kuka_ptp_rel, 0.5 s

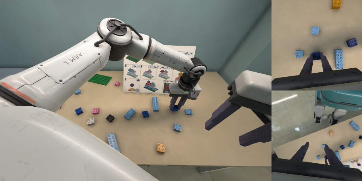R joints 107 37 -83 118 -69 99 -97, 349 -120 233, 0 0 -100, 0 100 0, 70. L joints 99 2 -119 67 -68 68 -92, 522 7 33, 0 0 -100, -50 87 0, 30. Torso joints 294. Base. Head 30 47. Camera 139 40 503, 60 34 -73, 50 -87 0

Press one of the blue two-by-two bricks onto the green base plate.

L: PTP_REL {A1 6.55, A2 13.35, A3 -3.01, A4 15.01, A5 -0.99, A6 -2.18, A7 9.41}
L: GRIP(0.0)
